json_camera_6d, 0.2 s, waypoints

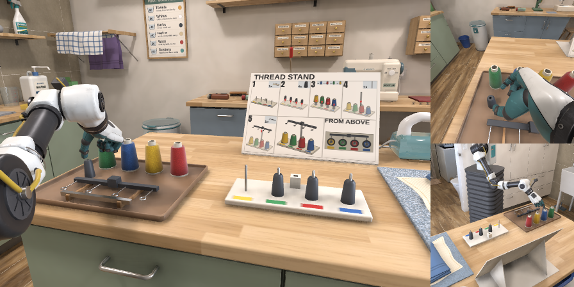R -329 21 780, -49 72 49, 47 -25 85, 26, tips 15 19 124, 16 76 125, 6 43 74, -10 40 66, -21 39 59. Base. Camera 317, -2 -96 -28
{"arm": {"position": [-0.329, 0.021, 0.780], "rotation": [-0.731, -0.648, 0.214, 0.470, -0.251, 0.846], "gripper": 0.026, "thumb": [0.015, 0.019, 0.124], "index": [0.016, 0.076, 0.125], "middle": [0.006, 0.043, 0.074], "ring": [-0.010, 0.040, 0.066], "little": [-0.021, 0.039, 0.059]}, "base": [0.000, 0.000, 0.000]}

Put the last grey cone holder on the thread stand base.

{"arm": {"position": [-0.332, 0.026, 0.783], "rotation": [-0.731, -0.648, 0.214, 0.470, -0.251, 0.846], "gripper": 0.026, "thumb": [0.015, 0.019, 0.124], "index": [0.015, 0.075, 0.126], "middle": [0.006, 0.043, 0.074], "ring": [-0.010, 0.040, 0.066], "little": [-0.021, 0.039, 0.060]}, "base": [0.000, 0.000, 0.000]}
